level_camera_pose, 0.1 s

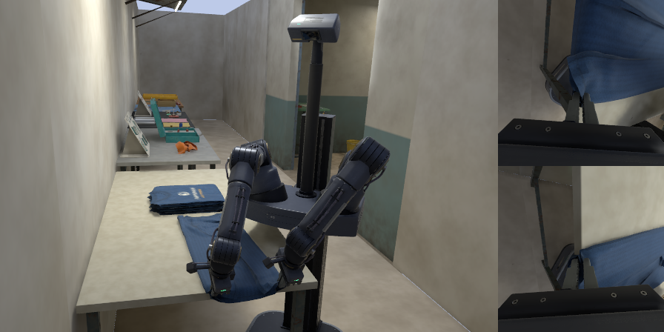R -82 693 1094, -17 85 49, -28 -52 81, 8. L 132 691 1148, -16 88 45, -29 -48 83, 5. Base. Camera 706, 1 26 97, 100 -4 0
R479673523483585549472448581008 L533673537484588545471452583005 B500500500

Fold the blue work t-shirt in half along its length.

R479673524483585550473447580008 L533673538484588545471452583000
